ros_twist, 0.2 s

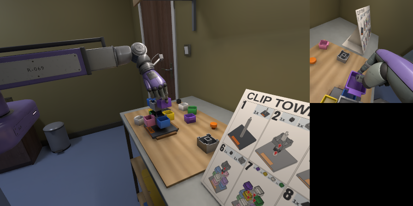R 668 -93 187, 27 2 -96, -7 -100 -4, 0, tips 15 42 122, 17 54 121, 7 33 71, -8 29 64, -17 31 56. Base. Camera 423 -634 395, 32 88 -34, 92 -37 -10

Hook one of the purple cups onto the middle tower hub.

twist: {linear: {x: -0.004, y: 0.004, z: -0.007}, angular: {x: 0.00, y: 0.00, z: 0.00}}
gripper: {position: 0.000}
thumb: {thumb_x: 0.000, thumb_y: 0.000, thumb_z: 0.000}
index: {index_x: 0.000, index_y: 0.000, index_z: 0.000}
middle: {middle_x: 0.000, middle_y: 0.000, middle_z: 0.000}
ring: {ring_x: 0.000, ring_y: 0.000, ring_z: 0.000}
little: {little_x: 0.000, little_y: 0.000, little_z: 0.000}
cmd_vel: {linear: {x: 0.000, y: 0.000}, angular: {z: 0.00}}
